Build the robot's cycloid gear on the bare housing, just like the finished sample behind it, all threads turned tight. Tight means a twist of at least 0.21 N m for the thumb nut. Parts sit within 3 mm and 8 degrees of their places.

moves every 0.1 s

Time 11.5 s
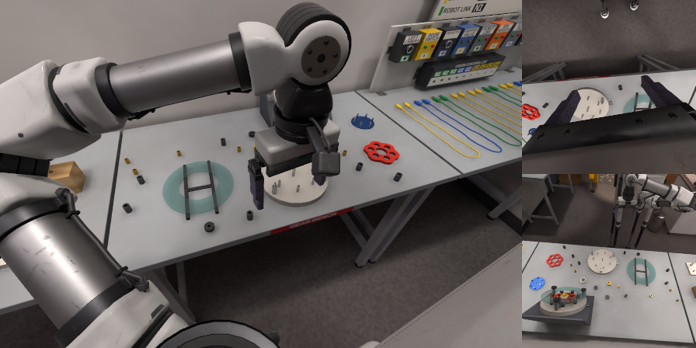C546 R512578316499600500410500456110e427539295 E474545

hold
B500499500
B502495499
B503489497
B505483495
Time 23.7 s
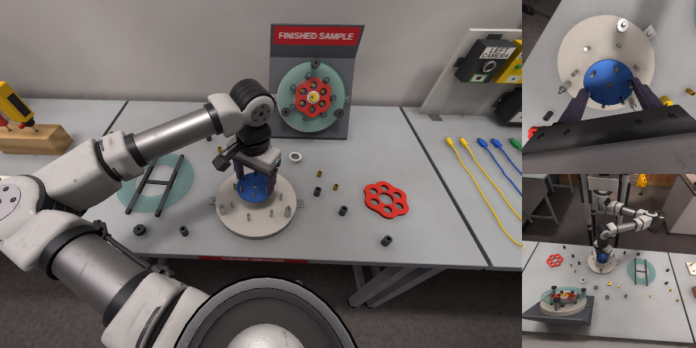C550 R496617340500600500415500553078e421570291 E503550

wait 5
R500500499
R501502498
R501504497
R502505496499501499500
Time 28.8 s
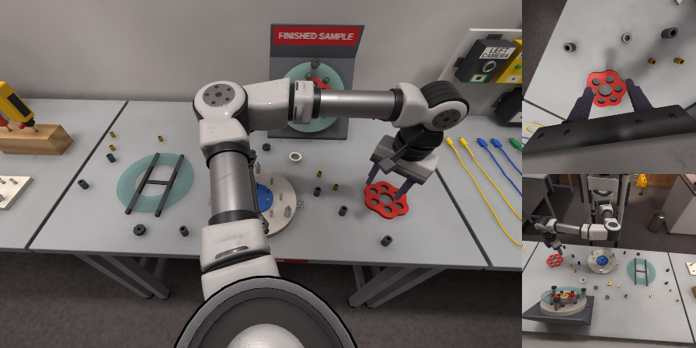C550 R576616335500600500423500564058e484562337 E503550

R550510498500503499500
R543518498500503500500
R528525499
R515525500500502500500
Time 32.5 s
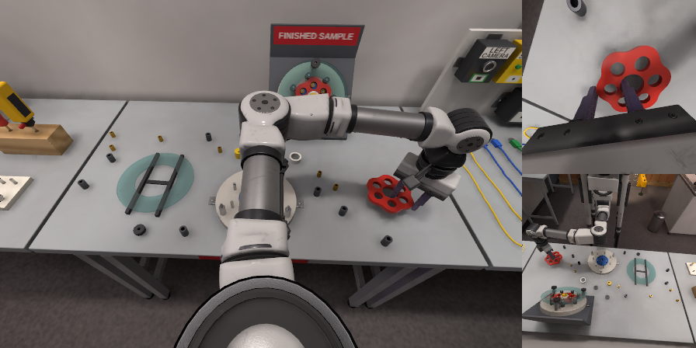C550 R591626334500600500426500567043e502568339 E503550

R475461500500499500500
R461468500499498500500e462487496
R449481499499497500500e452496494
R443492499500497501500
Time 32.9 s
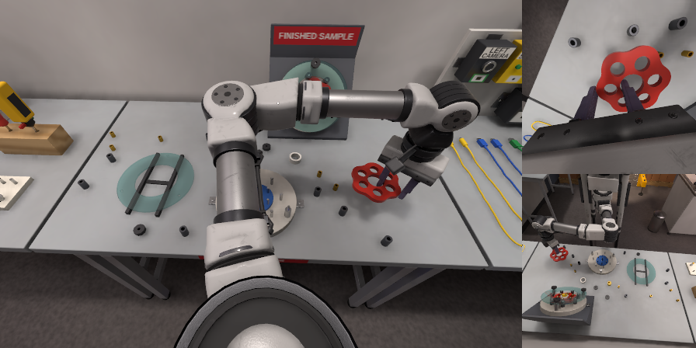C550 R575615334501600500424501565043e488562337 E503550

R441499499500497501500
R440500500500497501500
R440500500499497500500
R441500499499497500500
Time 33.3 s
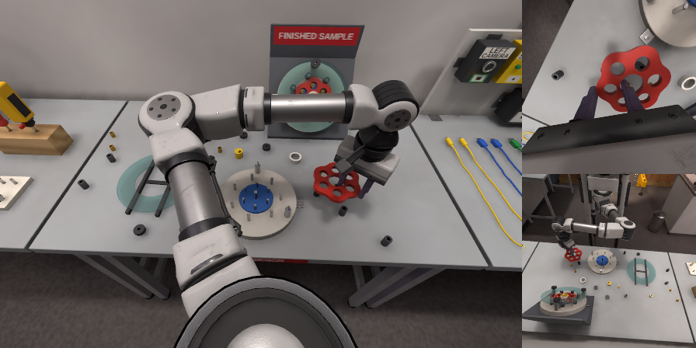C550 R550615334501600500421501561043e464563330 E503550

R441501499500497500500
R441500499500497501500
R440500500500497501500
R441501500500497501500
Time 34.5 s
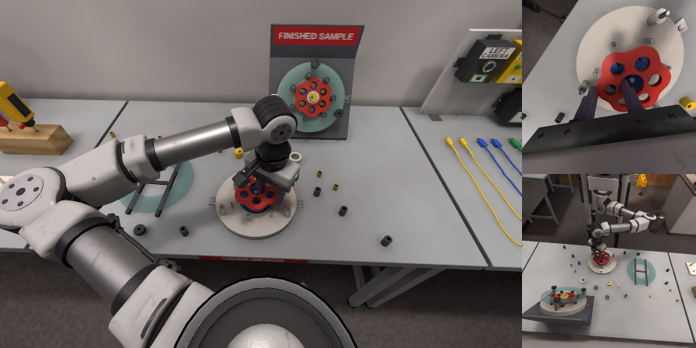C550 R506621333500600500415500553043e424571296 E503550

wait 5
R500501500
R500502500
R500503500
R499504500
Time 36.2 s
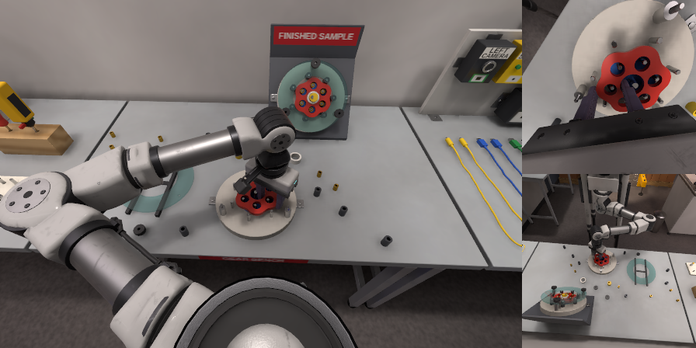C550 R506627333500600500415500553043e424574296 E503550

R499506500
R499505499
R500503499
hold
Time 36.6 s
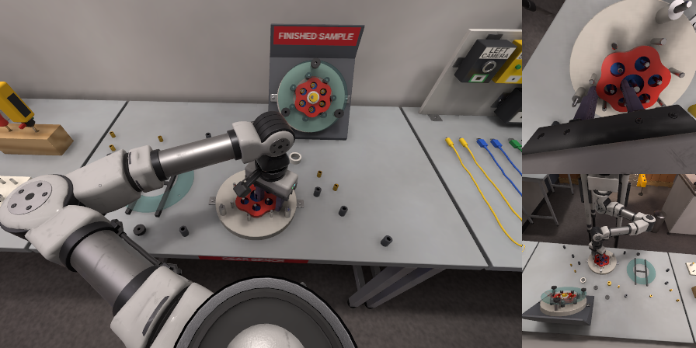C550 R505629333500600500415500553043e424575295 E503550

hold
R500501500500500500510
R500501500500500500507
hold
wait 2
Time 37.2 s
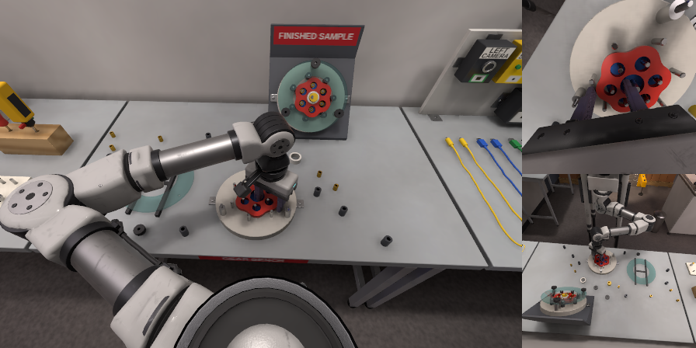C550 R505629333500600500415500553050e424575295 E503550

hold
R500494501
R500486502
R497477507
R493471515
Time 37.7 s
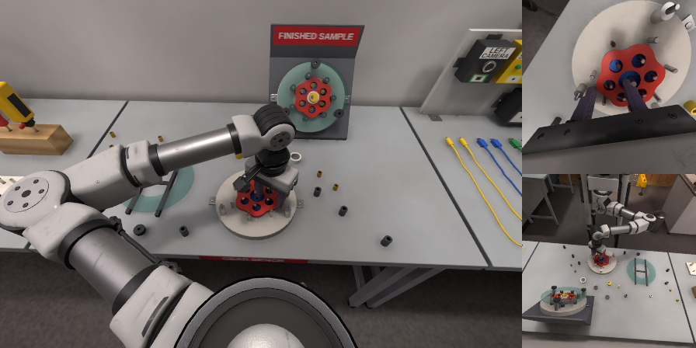C550 R505624334500600500415500553049e424573296 E503550

R486472528500498500494
R480479540500493500500
R477490548500489500500
R476497552500488500500
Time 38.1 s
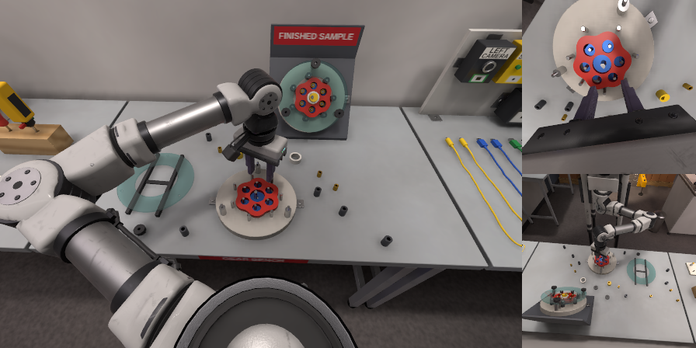C550 R498616348500600500411500546043e425568297 E503550

R476500552500488500500
R475501552500488500500
R476503551501488500500
R477507549501488501500
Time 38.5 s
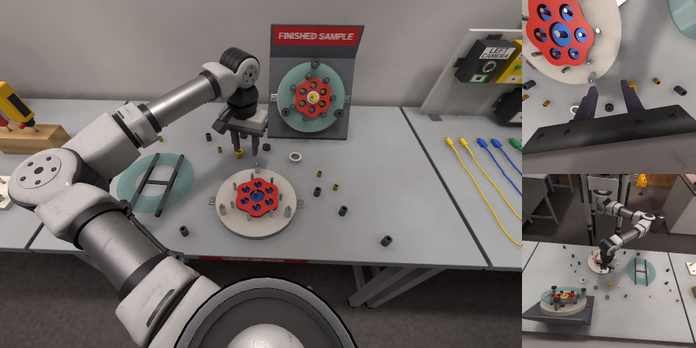C550 R488616369501600500405501530043e429568303 E503550

R482513540500488501500
R487520528500488500500
R492521516501491500500
R497516507
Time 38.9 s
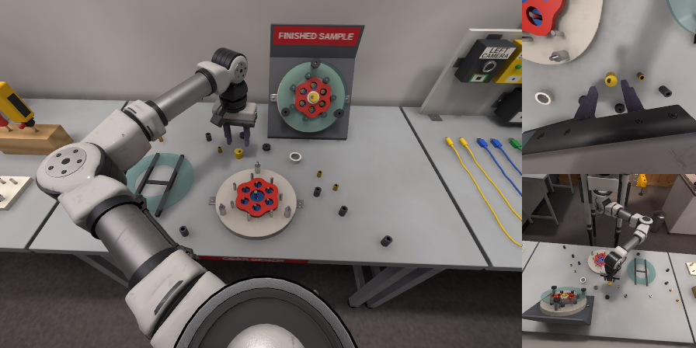C550 R482622382501600499401501515043e432571307 E503550

R499509502
hold
R500501500
hold
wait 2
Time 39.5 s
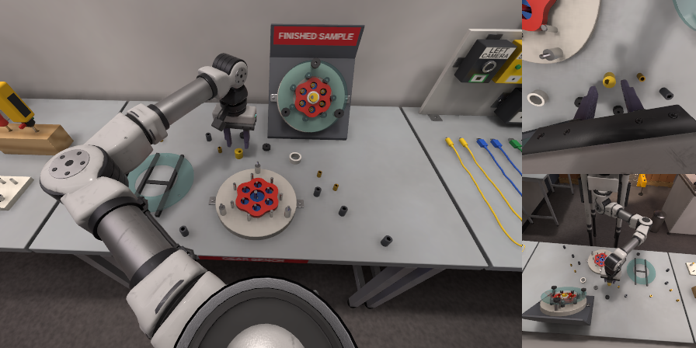C550 R482625382500600500401500515043e432572308 E503550

R500506500
R500513500
R500518500e499513500
R499518500
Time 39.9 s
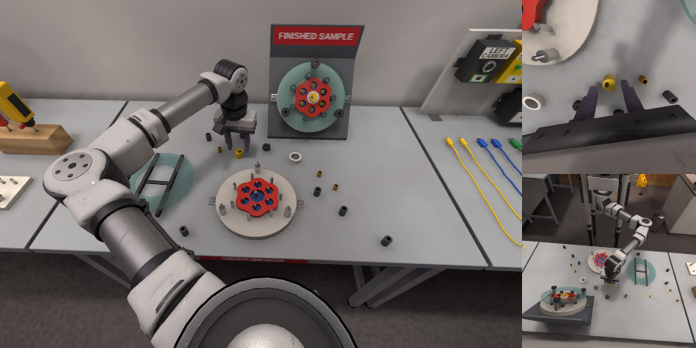C550 R482629382500600500401500515043e432574308 E503550

R500514500
R500508500
R500503500
hold
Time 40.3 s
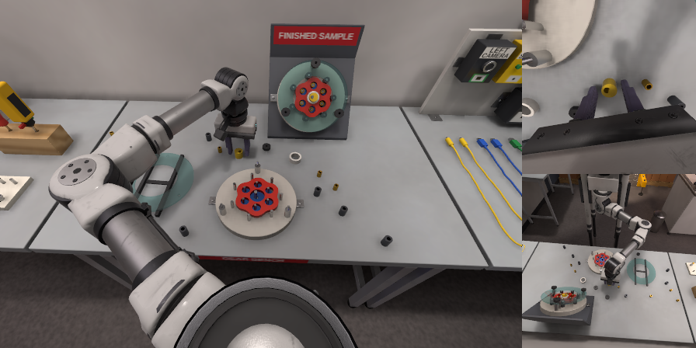C550 R482633382500600500401500515043e432577307 E503550

hold
R500500500500500500460
R500500500500500500460
R500500500500500500460
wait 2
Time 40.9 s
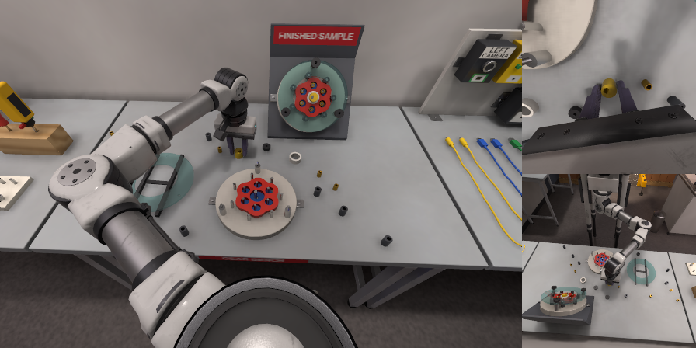C550 R482633382500600500401500515025e432577307 E503550

R500500500500500500470
hold
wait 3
R500496500
R500492500
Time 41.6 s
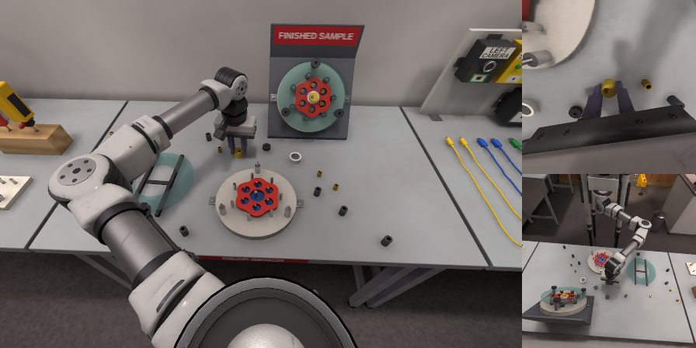C550 R482632382500600500401500515025e432577307 E503550

R500487500
R500485500500497500500
R501482500500485500500
R501480499500471500500
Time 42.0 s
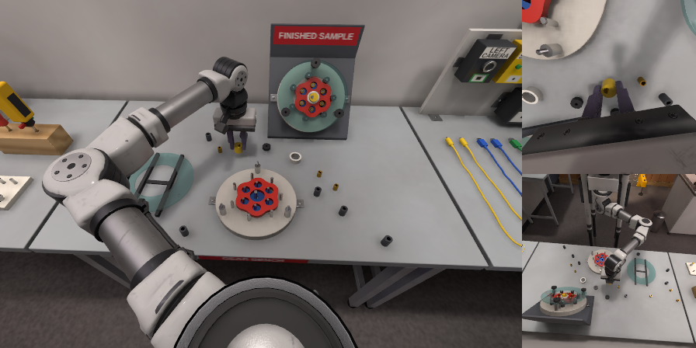C550 R482625382500600500400500501025e432573307 E503550

R501479497499464500500
R501479494499462500500
R503481491500462500500
R504483488500462500500
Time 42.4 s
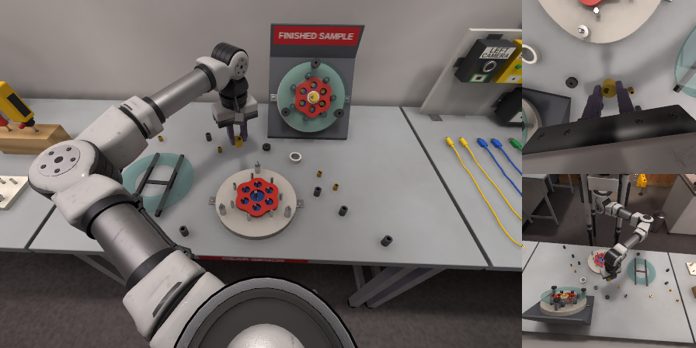C550 R483617379500600501413500450025e432568306 E503550

R506486485500462500500
R505488484499462500500
R506492482499462500500e495496493
R507495481499462500500
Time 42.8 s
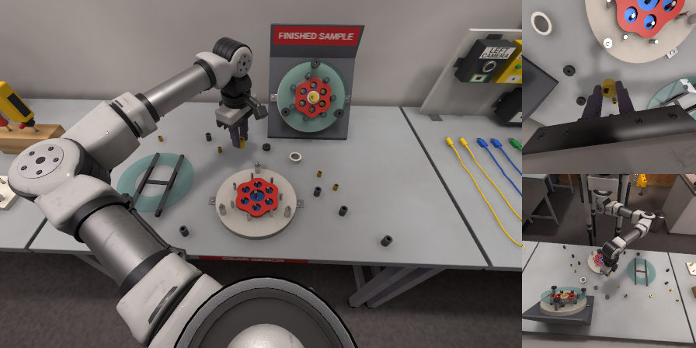C550 R485613373500600500451500413025e430565304 E503550

R507497480500462500500
R507498480500462500500
R507499480500462500500
R507500480500462500500
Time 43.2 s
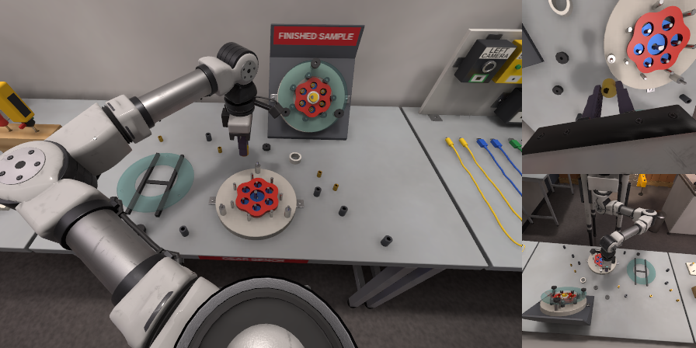C550 R488612364499600500503500400025e427562300 E503550

R507500480500462500500
R507500479500461499500
R506500479499461499500
R507500480499462500500
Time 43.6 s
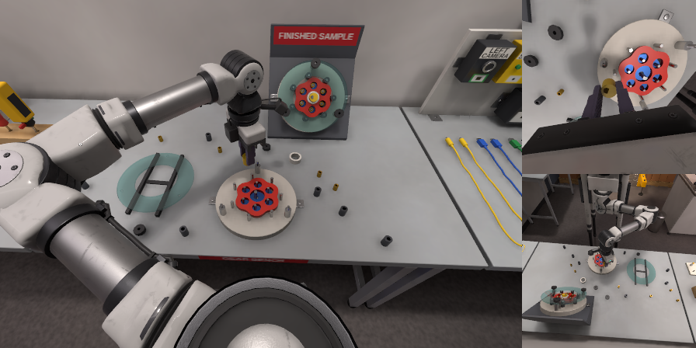C550 R491613356500600500554500416025e425559295 E503550

R507500480499462500500
R507500480500462500500
R507501480500462500500
R507501480500462500500
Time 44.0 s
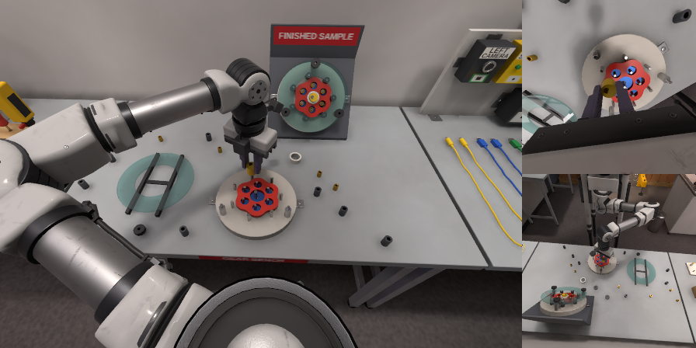C550 R494613348500600500589500455025e424555292 E503550

R507503480500462500500
R506505481500462500500e498492492
R506508483499462500500
R505509485499462500500
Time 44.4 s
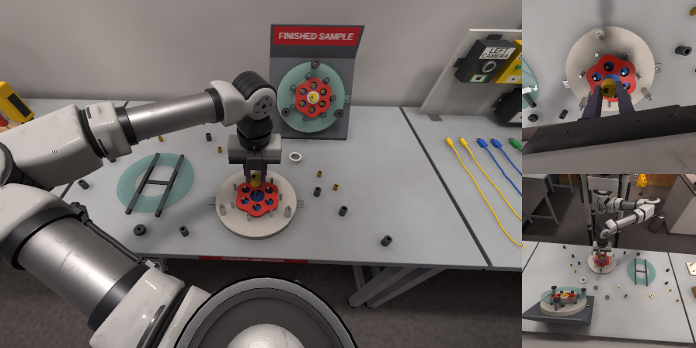C550 R497615340500600500600500507025e424551289 E503550

R504510490500461500500
R502509494500464500500
R501507498500477500500
R500504500500491500500
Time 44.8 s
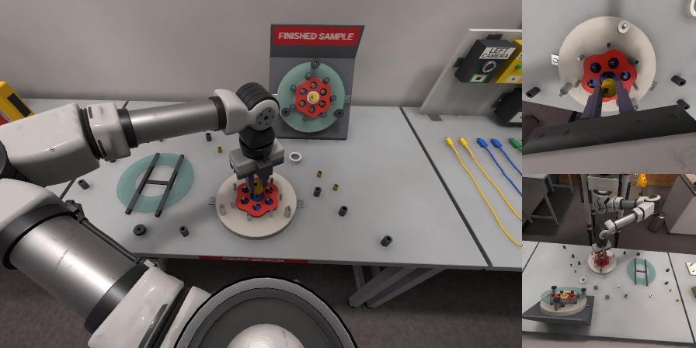C550 R497619338500600500589500546025e424547288 E503550

hold
hold
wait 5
R500501499
R500502499500499500500
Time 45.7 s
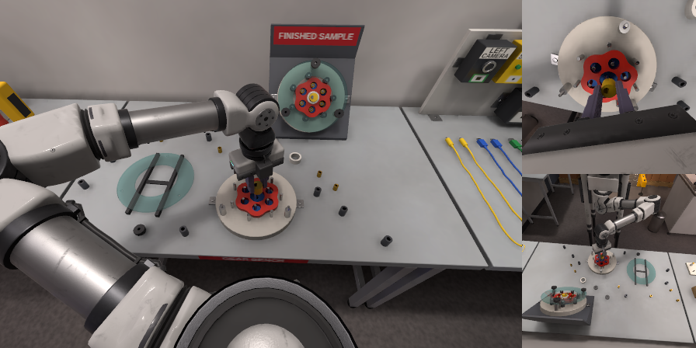C550 R497619338500600500589501546025e424547288 E503550

R500504499
R500505500
R500506500
R500506500
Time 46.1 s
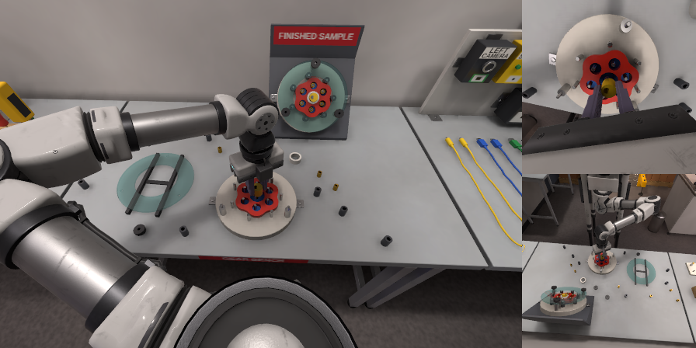C550 R497621338500600500588501547025e424548288 E503550

R500506500
R500506500
R500506500
R500506500
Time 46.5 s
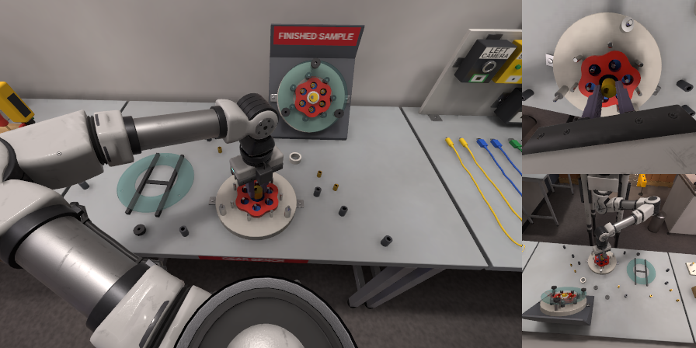C550 R497624338500600500588500547025e424549288 E503550

R500506500
R500506500
R500506500
R500506500
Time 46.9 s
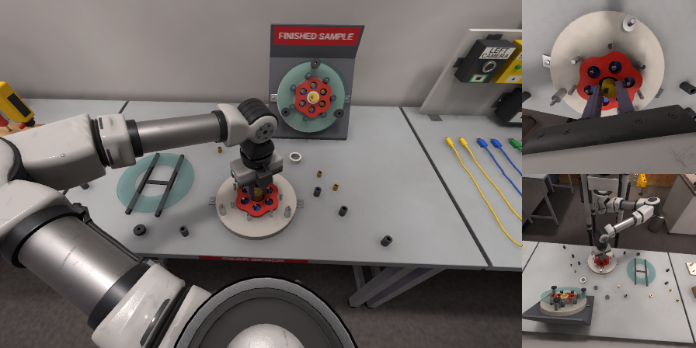C550 R497626338500600500588501547025e424550289 E503550

hold
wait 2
R500501500500500500510
R500501500500500500508
hold
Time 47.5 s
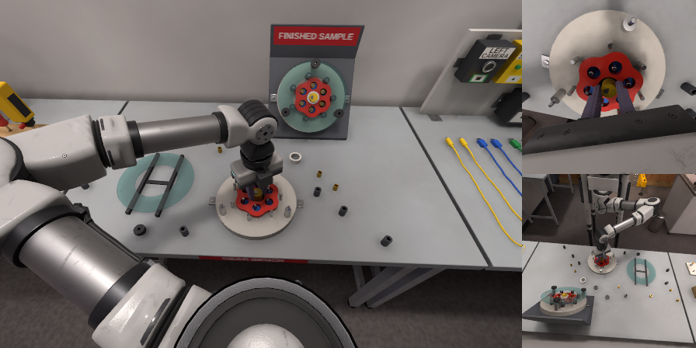C550 R497627338499600500588501547033e424551289 E503550

hold
R501495500
R502487501
R505480507
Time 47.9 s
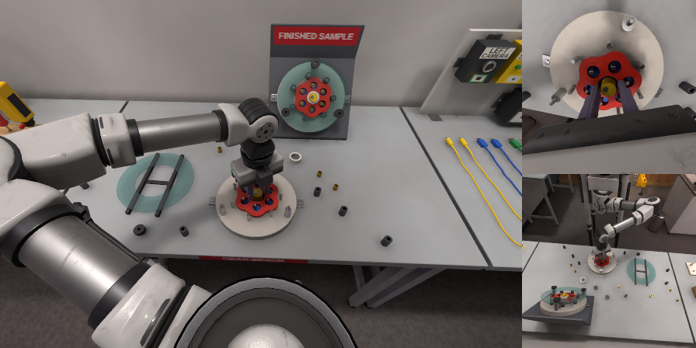C550 R498625338500600500588500547033e424550289 E503550

R511475515
R518478525499504500521
R525485535500512500500
R529493541500518500500
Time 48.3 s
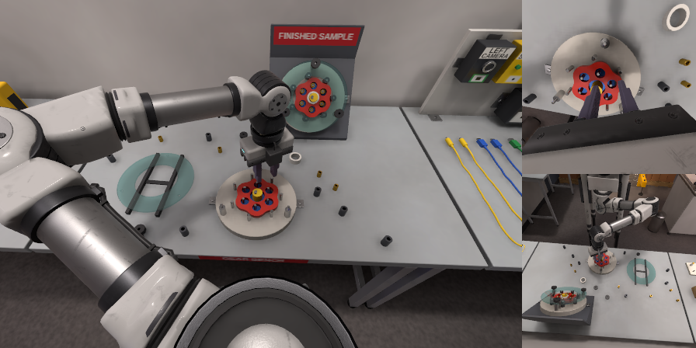C550 R504616347499600499591501541033e431547298 E503550

R531498542500521500500
R531500542500521500500e530514539
R531501543501521499500
R529505541501521499500
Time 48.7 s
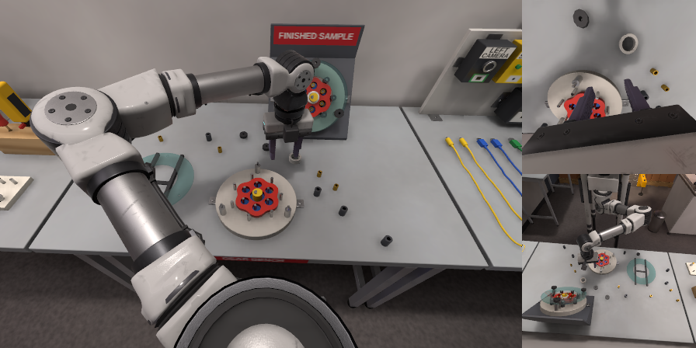C550 R517615365500600499599500513054e443551314 E503550

R527511538501521500500
R522518530501521500500
R514523520501521500500
R506522510501516500500
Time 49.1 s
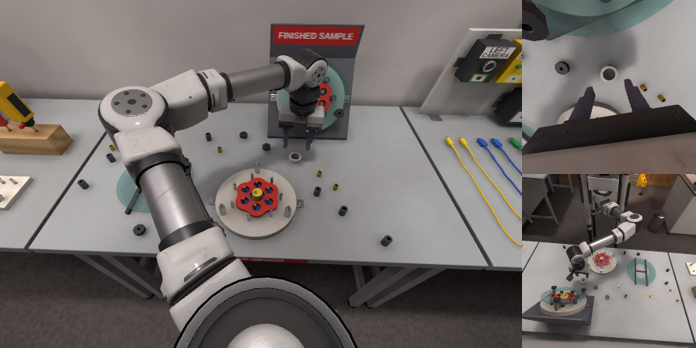C550 R525622377500600499599500483054e454558324 E503550

R502515504501508500500
R501508502
hold
R500501500500500500500
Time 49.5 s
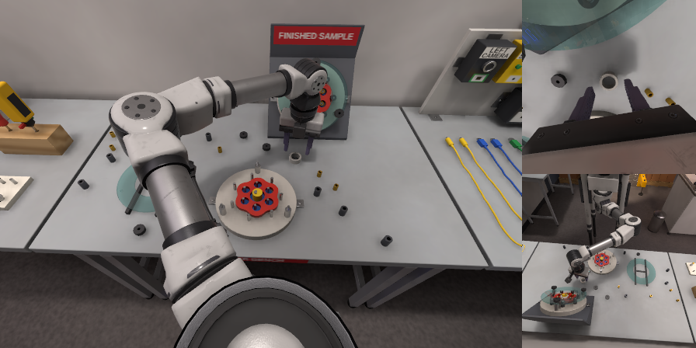C550 R526626379500600500597500476054e455560325 E503550

hold
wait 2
R499506500
R498513499
R498516499
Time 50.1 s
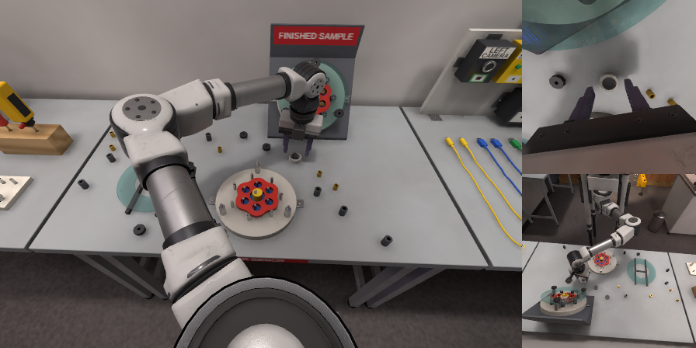C550 R526629378500600500597500476054e455561325 E503550

R500513500
R501509500
R500505500
R499502500
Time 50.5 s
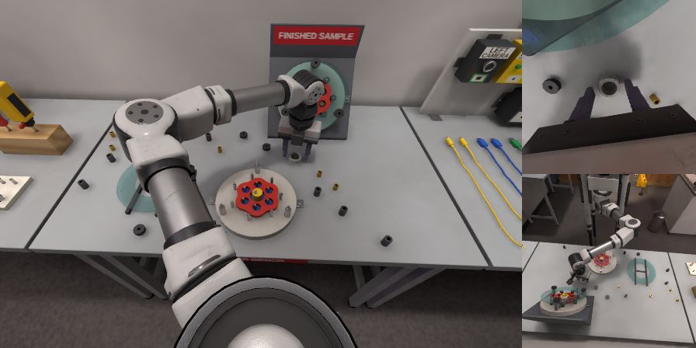C550 R526633378500600500597500476054e454563325 E503550

hold
R500500500500500500460
R500500500500500500460
R500500500500500500460
hold
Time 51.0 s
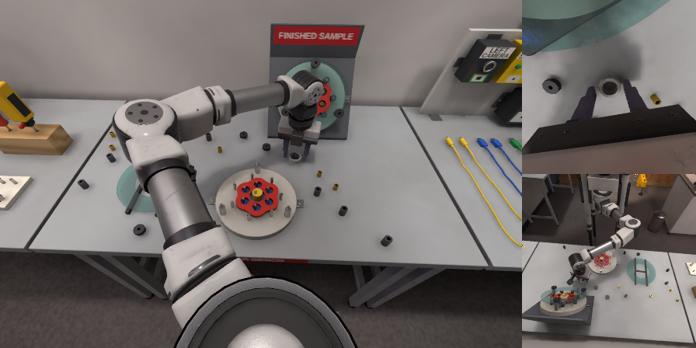C550 R526633378500600500597500476049e454563325 E503550

R500500500500500500460
R500500500500500500463
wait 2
R501491500
R500480500
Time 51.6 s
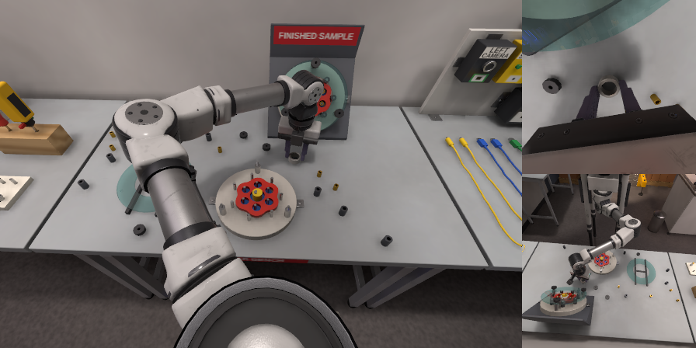C550 R526632378500600500597500476037e454563325 E503550

R498467497
R494461492
R486462481500498500500
R478468469500495500500
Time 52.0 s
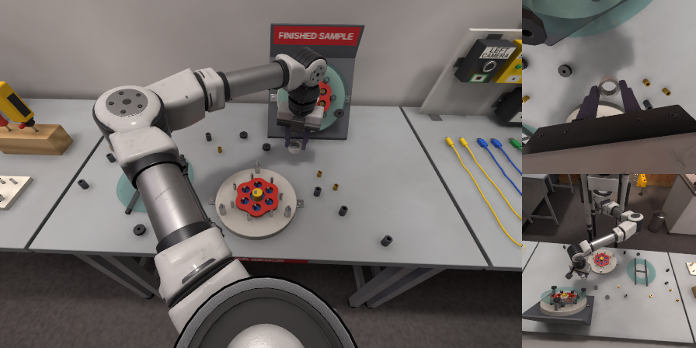C550 R523617375500600501597501477037e451555321 E503550

R471481459499494500500
R467492454499494500500
R466499453499494500500
R466500453499494500500
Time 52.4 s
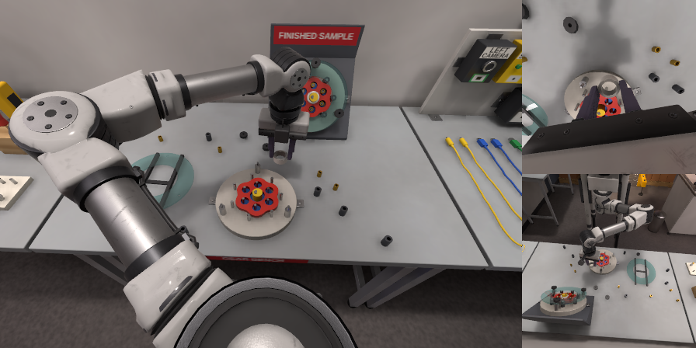C550 R511612357500600501599500485037e436550307 E503550

R468503455499494500500e467502458
R471507460499494500500
R478513469499494500500
R485516479500495500500
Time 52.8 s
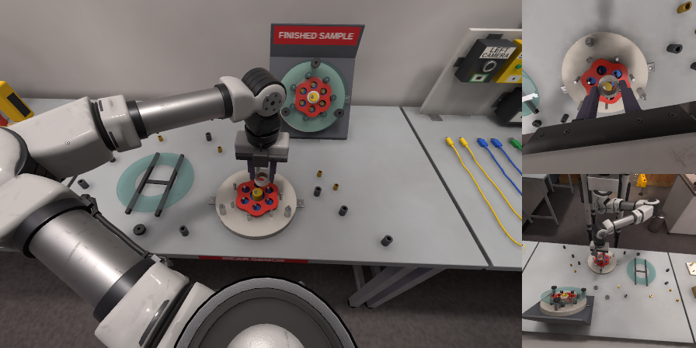C550 R499615341500600500600500493037e425550291 E503550

R492515489500497500500
R497510496
R499505499
hold
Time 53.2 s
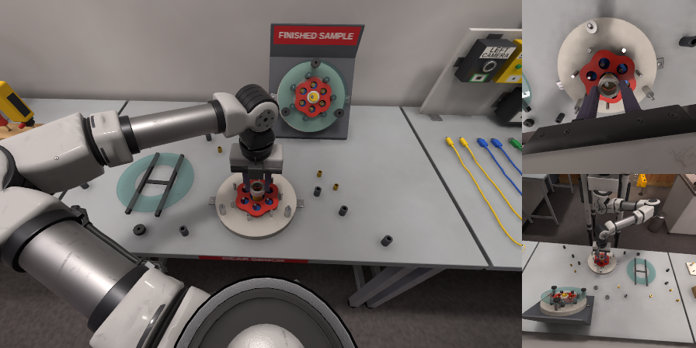C550 R497619338500600500600500496037e423552288 E503550

R500500500
hold
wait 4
R500501500499500500500
R500503500
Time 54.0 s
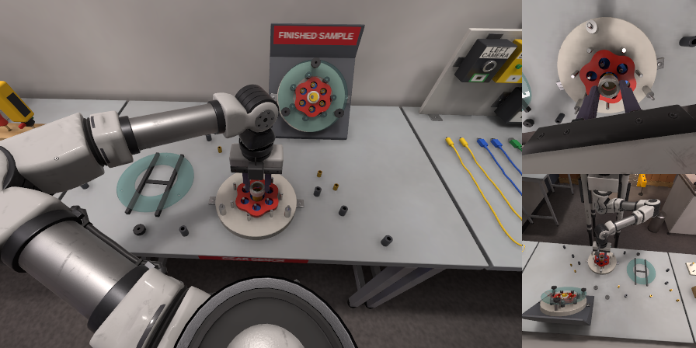C550 R497619338500600500600500496037e423552288 E503550

R500505500
R500506500
R500506500
R500507500
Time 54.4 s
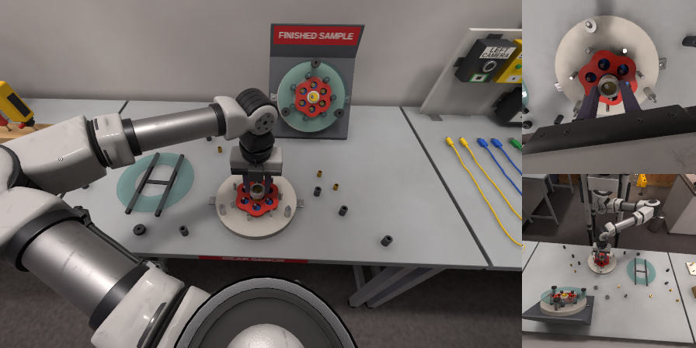C550 R497621338500600499600500496037e423553289 E503550

R500506500
R500506500
R500506499
R500506499
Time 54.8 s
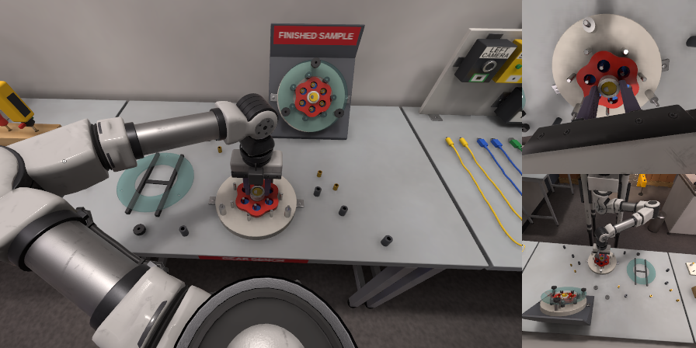C550 R497624338500600499600500496037e423554289 E503550

R500506500
R500506501
R500504500
R500502500
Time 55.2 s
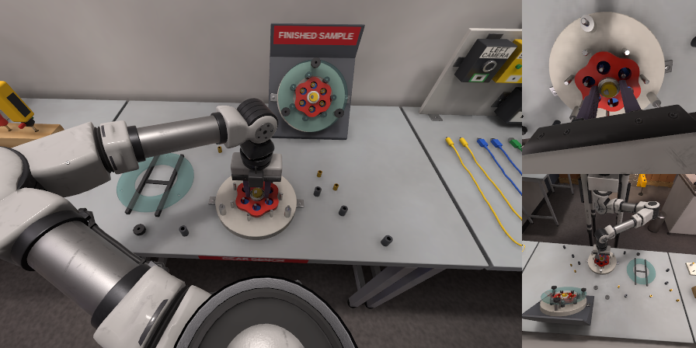C550 R497626338500600499600500496037e423555290 E503550

hold
hold
R500501500500500500510
R500501500500500500508
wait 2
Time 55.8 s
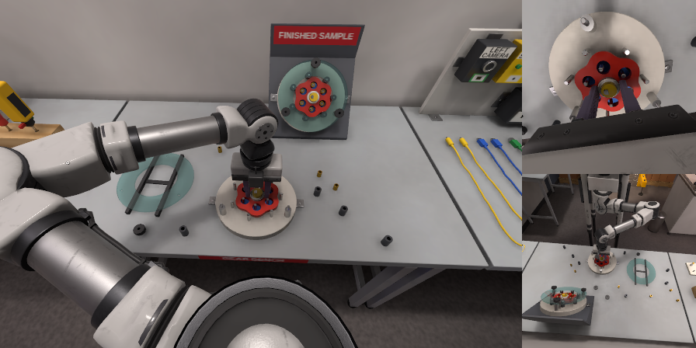C550 R497626338500600499600500496044e423555290 E503550

hold
hold
R499496500
R498489499
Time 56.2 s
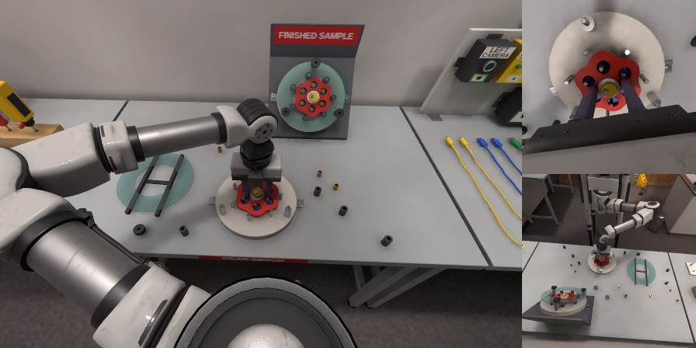C550 R497626338500600499600500496045e423555289 E503550

R494481497
R486476493
R475477488500500500489
R464484482
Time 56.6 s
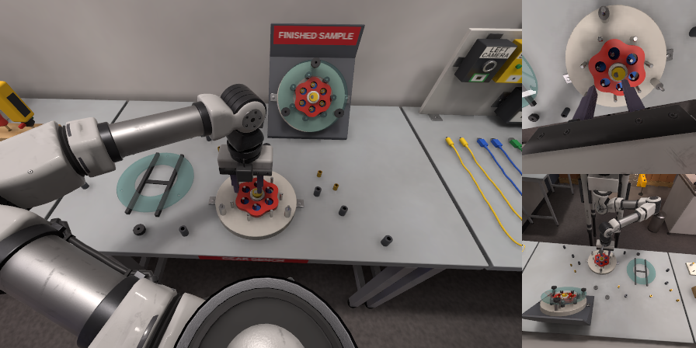C550 R490617334500600500600500496045e420551282 E503550

R456492479
R454497477
R454499477
R453500477
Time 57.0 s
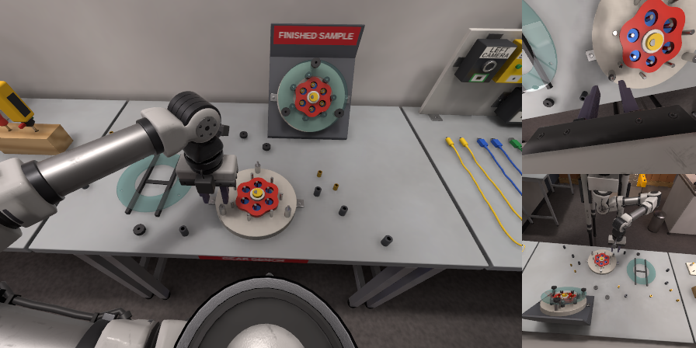C550 R471615325500600500600500496034e414553259 E503550

R454502478
R457507479
R463512482
R473517487
